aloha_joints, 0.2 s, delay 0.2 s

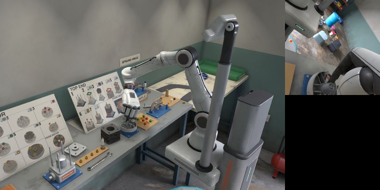R joints -15 20 102 -114 -105 53, 446 234 81, 4 26 -97, -93 35 6, 7, tips 20 46 176, 22 85 178, 9 64 89, -15 61 79, -31 59 72. Torso joints 462. Base. Camera -521 1084 875, 64 -63 -43, -68 -73 5
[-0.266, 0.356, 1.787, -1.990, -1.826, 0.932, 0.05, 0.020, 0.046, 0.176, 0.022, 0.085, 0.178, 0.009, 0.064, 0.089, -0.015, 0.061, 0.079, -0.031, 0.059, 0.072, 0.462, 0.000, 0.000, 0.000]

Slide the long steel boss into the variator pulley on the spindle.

[-0.265, 0.370, 1.797, -2.002, -1.801, 0.907, 0.00, 0.021, 0.058, 0.173, 0.025, 0.075, 0.175, 0.009, 0.064, 0.089, -0.014, 0.061, 0.080, -0.030, 0.059, 0.073, 0.462, 0.000, 0.000, 0.000]
